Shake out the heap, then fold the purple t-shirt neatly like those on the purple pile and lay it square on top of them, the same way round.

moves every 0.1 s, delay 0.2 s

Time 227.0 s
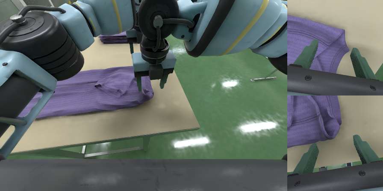C555 R507573309500600500599500513070e582526296 L496575361500600500599500513065e453529298 E500555

hold
R500500500
R499501500 L500501500500500500490
R499507499 L501506501501500501500
R499512499 L502510501
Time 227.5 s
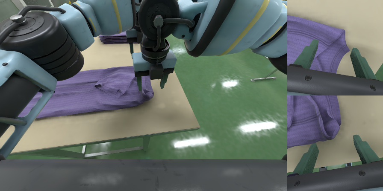C555 R507573309500600500599500513070e582526296 L496575361500600500599500513065e453529298 E500555

R499515500 L504512501502500502500
R498515500 L503512501502499502500
R498515499 L503512501502499502500
R498514499 L502512502
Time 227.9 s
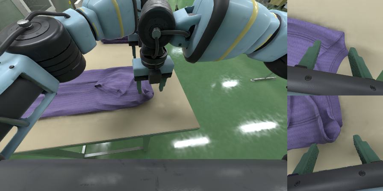C555 R506578309500600500599500513070e582529296 L497580362497600502599502513055e453531298 E500555

R498514500 L503512502501500501500
R498514500 L503511501502500502500
R498514500 L503511501502500502500
R499515499 L503512501502500502500
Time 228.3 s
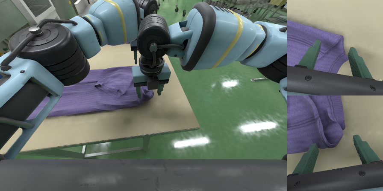C555 R506584309500600500599500513070e582532297 L498585362495600504599504514055e455533298 E500555

R499515499 L503512501
R498513500 L502511501501500501500
R498507500 L501506502501500501500
hold
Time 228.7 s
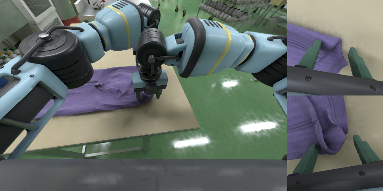C555 R505591309500600500599500513070e581536297 L499590363493600507599506514055e456536298 E500555

R501500500
hold
hold
L500504500
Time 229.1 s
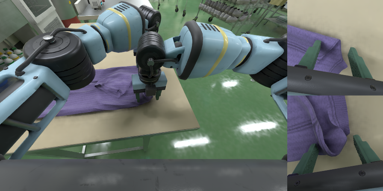C555 R505592309500600500599500513070e581537297 L499591363492599507599507514055e457537298 E500555

L500508500
L500508500
L500505500
L500503500
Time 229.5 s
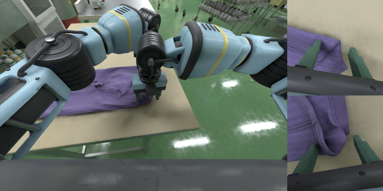C555 R505592309500600500599500513070e581537297 L500593363492599507599507514055e457537298 E500555

L499503500
L499503500
L500503500
L500503500
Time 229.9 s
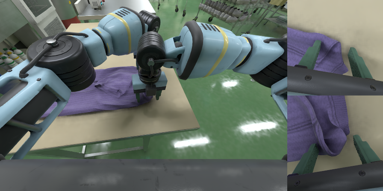C555 R505592309500600500599500513070e581537297 L499594363492599507599507514055e457538298 E500555

L500503500
hold
L500503500500500500492
L499503500
L498503500500500500484
L496503500
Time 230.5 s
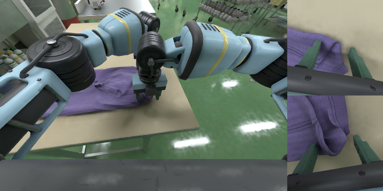C555 R505592309500600500599500513070e581537297 L499595363492599508599507514055e457539298 E500555

L497503500500500500490
L497503500500500500490
L499503500500500499490
L498503500500500499490
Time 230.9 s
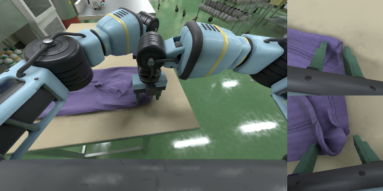C555 R505592309500600500599500513070e581537298 L498595363491599508599507514030e455538298 E500555

L498503500500500500490
L498503500
L498503500500500499494
L498503500500500499494
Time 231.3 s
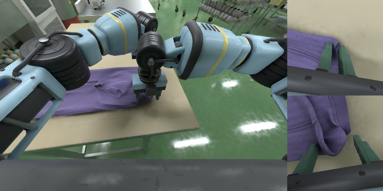C555 R505592309500600500599500513070e581537298 L497595363491599508599507514012e453538299 E500555

L499503500
hold
hold
hold
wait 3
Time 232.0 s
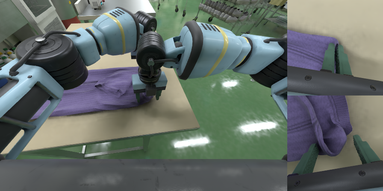C555 R505592309500600500599500513070e581537297 L496595363492599508599507514005e452538299 E500555

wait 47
R499501502499500500490
R499501503499500500480
R500501502
hold
hold
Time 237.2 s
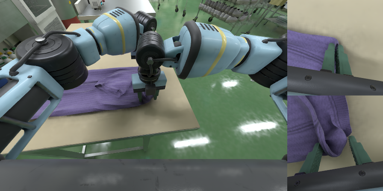C555 R505592309500600500599500513050e581537298 L496595363492599508599507514005e451538299 E500555

R500500500500500500490
hold
hold
hold
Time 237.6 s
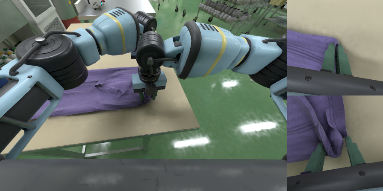C555 R505592309500600500599500513040e581537298 L496595363492599508599507514005e451538299 E500555

R500500501500500500490
hold
hold
hold
hold
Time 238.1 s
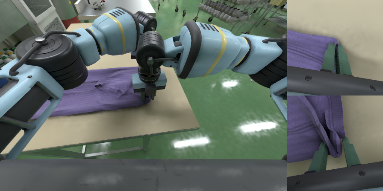C555 R505592309500600500599500513030e581537298 L496595363492599508599507514005e451538299 E500555

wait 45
R500501500500500500490
R500501500500500500490
hold
hold
R500500500500500500492
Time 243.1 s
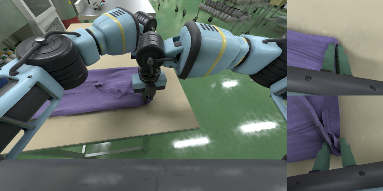C555 R505592309500600500599500513020e581537298 L496595363492599508599507514005e451538299 E500555

hold
hold
hold
R500500501500500500494
R500500501500500500494
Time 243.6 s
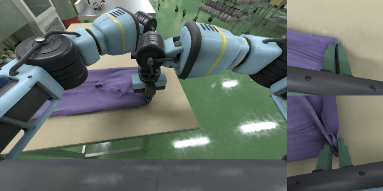C555 R505592309500600500599500513013e581537298 L496595363492599508599507514005e451538299 E500555

hold
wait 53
R500496500 L499497500
R499492499500500499500 L498491500500500498500
R497489499 L497488500
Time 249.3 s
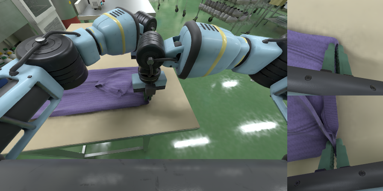C555 R505592309500600500599500513007e581537298 L496594363492599508599507514005e451538299 E500555

R496489499501500499500 L497487499500500498500
R496488499501500498500 L498486499500500498500
R495488499 L496486500500500497500
R494488499500500499500 L495486500
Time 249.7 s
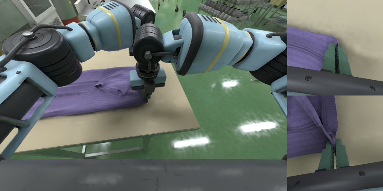C555 R503587309501600500599499513006e579535298 L495589362495600508599504514004e448536299 E500555

R495488499500500499490 L495486499500500498500
R495487499500500498500 L495486498500501497500
R493487498500500498500 L494485499499501497500
R492487498501500498500 L492485499499500497500
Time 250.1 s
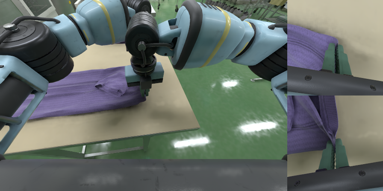C555 R501582309504600501599496513005e576531298 L493583362499600508599500514004e444533299 E500555

R492487498501500497500 L492485499500500497500
R491486498 L491485498500500497500
R490486498500500498500 L491485498499500497500
R490485499500500498500 L489485498499500497500
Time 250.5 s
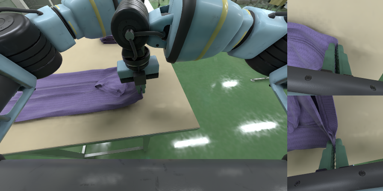C555 R498576308507600501599493513005e571527298 L490577362503600508599496513004e438530299 E500555

R488485498500500497500 L489485498500500497500
R487485497e483486497 L487485498500500496500
R487485497501500498500e484478494 L487484498499501496500
R487484497501500498500e482477493 L487484498499501497500
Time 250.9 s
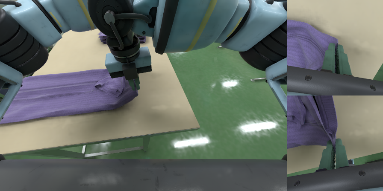C555 R493570307511599501599489513005e564523298 L485570361508599507599491513004e432527299 E500555

R487485498501500498500e483481493 L487485497500500498500
R492491499e489490496 L491491498
R497497500500500499500e497499499 L497497500500500499500
R501500500
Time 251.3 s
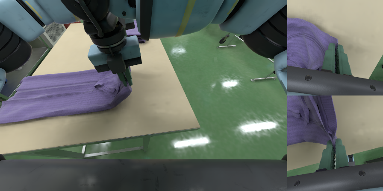C555 R487563306513599503598486513005e557514295 L480563360512599507598487513004e426525298 E500555

hold
hold
hold
hold
hold
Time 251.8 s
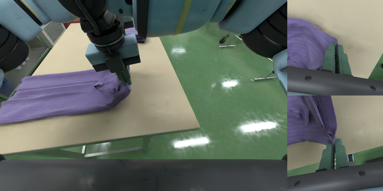C555 R487563306514599502598486513005e556514295 L479563360513599507598486513004e425524298 E500555

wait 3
B500502500
B499505500
B499508500
B499511500
B498514500
B497517500
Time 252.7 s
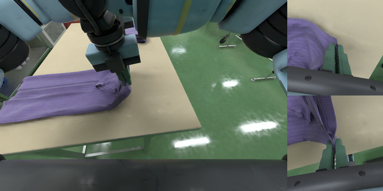C555 R487563306514599502598486513005e556514295 L479563360513599507598486513004e425524298 E500555

B497520500
B497523500
B496526500
B496529500
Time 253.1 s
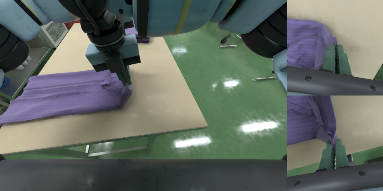C555 R487562306514599502598486513005e556514295 L479563360513599507598486513004e424524298 E500555

B496530500
B496532500
B495534500
B495536500
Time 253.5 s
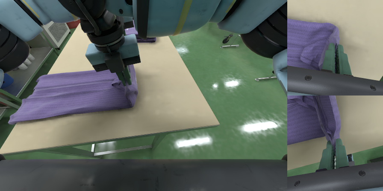C555 R487562306514599502598486513005e556514295 L479563360513599507598486513004e425524298 E500555

B495537500
B495538500
L500500500 B494538500
B494539501
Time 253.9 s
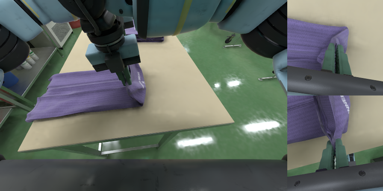C555 R487562306514599502598486513005e556514295 L479563360513599507598486513004e425524298 E500555

B494539501
B495539500
B495538500
B495538500
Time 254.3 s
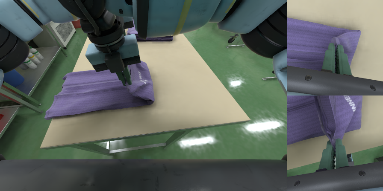C555 R487562306514599502598486513005e556514295 L479563360513599507598486513004e425524298 E500555

B495537500
B495536500
B495535500
B495533500
